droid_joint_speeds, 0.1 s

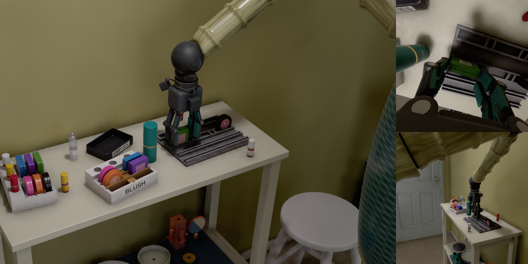R joints 117 27 45 104 110 56 83, 731 -100 59, 0 0 -100, -38 -93 0, 63. Torso joints 607. Base. Camera -5 1143 953, 41 -75 -52, -85 -52 6

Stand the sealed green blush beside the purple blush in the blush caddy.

[-0.02, -0.01, 0.01, -0.02, 0.01, 0.00, -0.01, 0.54, -0.001, 0.000, 0.000, 0.00]
